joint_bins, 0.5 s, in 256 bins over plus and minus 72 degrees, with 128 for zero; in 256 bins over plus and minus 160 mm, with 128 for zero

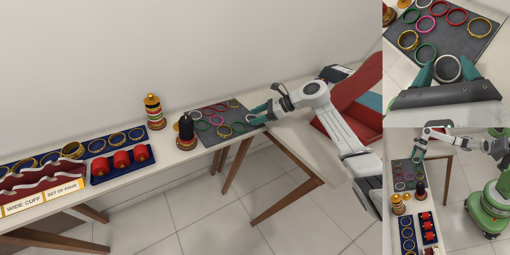R joints 104 49 -65 80 -95 83 -66, 696 -393 939, 62 34 -71, 49 -87 0, 67. Torso joints 450. Base. Camera 504 143 1372, 53 -45 -72, -64 -77 0

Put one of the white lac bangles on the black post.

124 138 132 146 134 133 151 172 128 128 128 128
